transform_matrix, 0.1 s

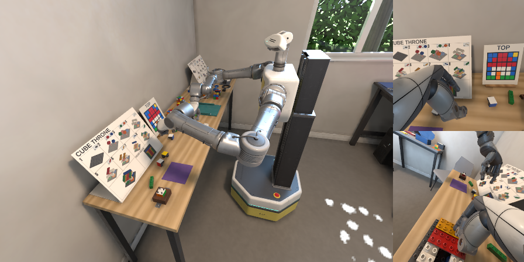R 511 203 77, -16 3 -99, 18 98 0, 0, tips 23 48 87, 19 52 135, 7 47 81, -11 43 72. L 599 431 163, 16 -47 -87, -94 -34 1, 25, tips 14 -22 134, 16 -79 136, 7 -47 80, -11 -43 71. Base. Camera 167 1149 711, 29 -77 -56, -95 -30 -7
right matrix: -0.970 0.184 -0.157 0.511 0.181 0.983 0.031 0.203 0.160 0.002 -0.987 0.077; gripper: 0.000; thumb: 0.023 0.048 0.087; index: 0.019 0.052 0.135; middle: 0.007 0.047 0.081; ring: -0.011 0.043 0.072
left matrix: 0.300 -0.940 0.161 0.599 -0.815 -0.340 -0.468 0.431 0.495 0.009 -0.869 0.163; gripper: 0.025; thumb: 0.014 -0.022 0.134; index: 0.016 -0.079 0.136; middle: 0.007 -0.047 0.080; ring: -0.011 -0.043 0.071
base: 0.000 0.000 0.000

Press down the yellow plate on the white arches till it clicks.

right matrix: -0.970 0.191 -0.152 0.512 0.188 0.982 0.035 0.204 0.156 0.005 -0.988 0.070; index: 0.018 0.052 0.134; middle: 0.006 0.047 0.080
left matrix: 0.300 -0.940 0.161 0.599 -0.816 -0.340 -0.468 0.431 0.494 0.009 -0.869 0.163; thumb: 0.014 -0.021 0.134; middle: 0.007 -0.048 0.079
